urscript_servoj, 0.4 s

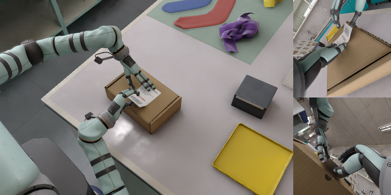R joints 27 13 -56 113 -40 -86 95, 476 -6 109, 86 -2 -51, 51 -1 86, 24, tips 13 18 105, 18 55 105, 3 55 105. L joints 61 37 -44 78 110 -80 -20, 551 77 55, 2 -4 -100, -16 99 -4, 41, tips 58 -73 72, 29 -122 79, 11 -133 80. Torso joints 250. Base. Camera 140 -480 924, 37 44 -82, 71 -70 -6
servoj([0.4779, 0.2307, -0.9803, 1.9776, -0.6909, -1.4925, 1.6572]) # right
rq_move(179) # right
set_thumb([0.013, 0.018, 0.105]) # right
set_index([0.018, 0.055, 0.105]) # right
set_middle([0.003, 0.055, 0.105]) # right
servoj([1.0703, 0.6508, -0.7684, 1.3672, 1.9140, -1.3895, -0.3412]) # left
rq_move(124) # left
set_thumb([0.058, -0.073, 0.072]) # left
set_index([0.029, -0.122, 0.079]) # left
set_middle([0.011, -0.133, 0.080]) # left
set_torso([0.250])
set_base([0.000, 0.000, 0.0000])

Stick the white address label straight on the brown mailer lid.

servoj([0.4460, 0.2342, -1.0219, 2.0399, -0.7008, -1.5444, 1.6488]) # right
rq_move(230) # right
set_thumb([0.012, 0.024, 0.104]) # right
set_index([0.018, 0.055, 0.106]) # right
servoj([1.0872, 0.6427, -0.7941, 1.3491, 1.9031, -1.4122, -0.3229]) # left
rq_move(173) # left
set_index([0.028, -0.122, 0.080]) # left
set_middle([0.006, -0.115, 0.098]) # left
set_base([0.000, 0.000, 0.0001])
